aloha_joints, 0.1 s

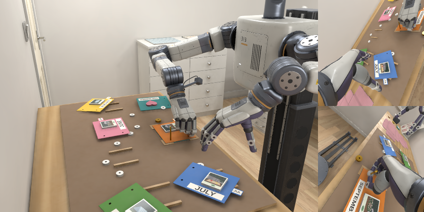R joints 70 28 -86 110 79 -55 -11, 415 53 23, 0 0 -100, -1 100 0, 7, tips 18 31 106, 18 62 108, 6 45 65, -10 43 58, -22 41 53. L joints 61 93 -58 123 95 -55 -4, 440 349 147, 0 0 -100, -83 56 0, 96, tips 15 12 123, 21 -106 124, 4 -106 125, -13 -107 122, -28 -104 102. Torso joints 671. Base. Camera 815 876 518, -31 -87 -39, -94 34 -2
[1.067, 1.620, -1.014, 2.145, 1.663, -0.955, -0.076, 1.00, 0.015, 0.012, 0.123, 0.021, -0.106, 0.124, 0.004, -0.106, 0.125, -0.013, -0.107, 0.122, -0.028, -0.104, 0.102, 1.227, 0.483, -1.496, 1.913, 1.378, -0.954, -0.200, 0.07, 0.018, 0.031, 0.106, 0.018, 0.062, 0.108, 0.006, 0.045, 0.065, -0.010, 0.043, 0.058, -0.022, 0.041, 0.053, 0.671, 0.000, 0.000, 0.000]

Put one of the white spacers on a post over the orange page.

[1.067, 1.619, -1.014, 2.142, 1.664, -0.956, -0.077, 1.00, 0.015, 0.012, 0.123, 0.021, -0.106, 0.124, 0.004, -0.106, 0.125, -0.013, -0.107, 0.122, -0.028, -0.104, 0.102, 1.219, 0.482, -1.519, 1.900, 1.367, -0.927, -0.208, 0.04, 0.018, 0.033, 0.105, 0.019, 0.058, 0.106, 0.006, 0.045, 0.065, -0.010, 0.043, 0.058, -0.022, 0.041, 0.053, 0.671, 0.000, 0.000, 0.000]
